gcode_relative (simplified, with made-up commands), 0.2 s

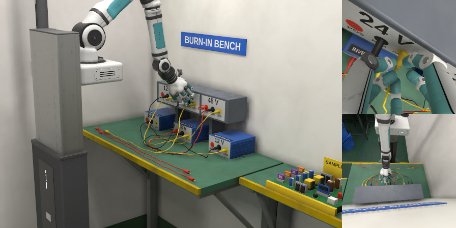R 600 -31 222, 63 -7 -77, -34 -92 -19, 24, tips 0 -21 147, 22 -7 147, 12 17 147, -15 10 141, -10 -4 139. Base. Camera -895 -1759 752, 60 76 -25, 78 -62 1

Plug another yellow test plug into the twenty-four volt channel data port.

G91 G1 X-24.3 Y12.9 Z15.5 A0.0 B0.0 C4.3 S25.3
M100 (index) -1.2 0.3 -0.4
M100 (ring) 2.6 4.6 3.8
M100 (little) -7.9 -3.2 6.0
